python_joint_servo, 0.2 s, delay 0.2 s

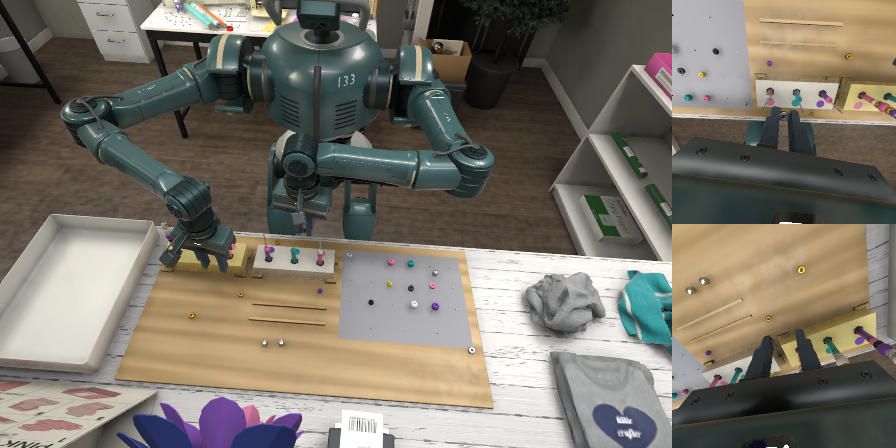R joints 92 48 -95 107 -90 86 69, 442 -199 941, -1 0 -100, -16 -99 0, 32. L joints 94 15 -86 106 -85 94 80, 371 -7 996, 0 0 -100, -18 -98 0, 13. Torso joints 388. Base. Camera 886 74 1647, -64 -2 -77, -6 100 3
right.servo_j([1.606, 0.836, -1.660, 1.871, -1.562, 1.506, 1.196])
right.gripper.move(0.032)
left.servo_j([1.632, 0.268, -1.500, 1.845, -1.491, 1.640, 1.397])
left.gripper.move(0.013)
torso.move(0.388)
base.move(0.000, 0.000, 0.000)

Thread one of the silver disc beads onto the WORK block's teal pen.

right.servo_j([1.600, 0.837, -1.664, 1.873, -1.572, 1.499, 1.199])
left.servo_j([1.602, 0.173, -1.520, 1.808, -1.529, 1.612, 1.461])
left.gripper.move(0.010)
torso.move(0.391)
